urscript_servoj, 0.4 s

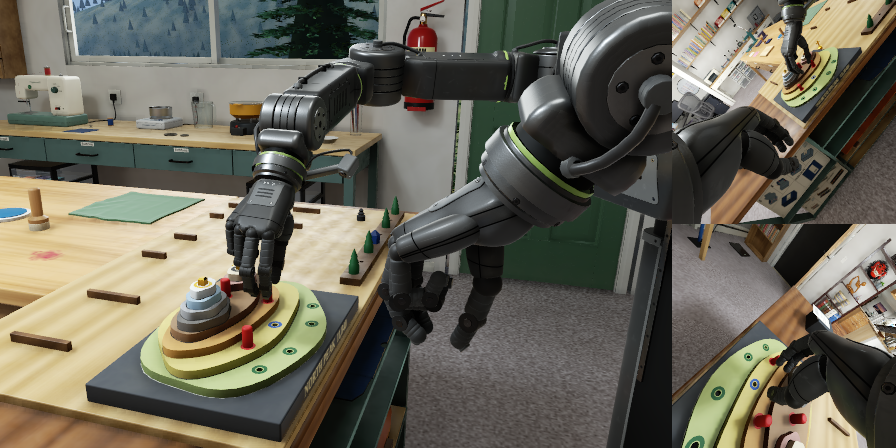R joints 93 16 -102 75 94 -41 -2, 600 52 110, 6 0 -100, 50 86 3, 29, tips 12 19 104, 20 60 105, 5 60 106, -8 34 55, -18 33 49. L joints 94 76 -88 101 105 -60 -22, 510 330 183, 0 0 -100, -72 70 0, 15, tips 13 -25 105, 20 -54 105, 6 -53 106, -8 -34 56, -18 -33 50. Torso joints 668. Base. Camera 663 649 366, -22 -93 -30, -97 23 1
servoj([1.6146, 0.2830, -1.7783, 1.3095, 1.6325, -0.7125, -0.0296]) # right
rq_move(165) # right
set_thumb([0.012, 0.019, 0.104]) # right
set_index([0.020, 0.060, 0.105]) # right
set_middle([0.005, 0.060, 0.106]) # right
set_ring([-0.008, 0.034, 0.055]) # right
set_little([-0.018, 0.033, 0.049]) # right
servoj([1.6372, 1.3296, -1.5414, 1.7666, 1.8305, -1.0514, -0.3822]) # left
rq_move(207) # left
set_thumb([0.013, -0.025, 0.105]) # left
set_index([0.020, -0.054, 0.105]) # left
set_middle([0.006, -0.053, 0.106]) # left
set_ring([-0.008, -0.034, 0.056]) # left
set_little([-0.018, -0.033, 0.050]) # left
set_torso([0.668])
set_base([0.000, 0.000, 0.0000])

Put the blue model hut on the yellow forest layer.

servoj([1.6891, 0.6668, -1.8414, 1.7802, 1.5360, -0.6946, 0.0894]) # right
rq_move(164) # right
set_ring([-0.009, 0.034, 0.055]) # right
servoj([1.6372, 1.3298, -1.5399, 1.7646, 1.8314, -1.0534, -0.3840]) # left
set_index([0.019, -0.053, 0.105]) # left
set_little([-0.018, -0.033, 0.049]) # left
set_base([0.000, 0.000, -0.0001])
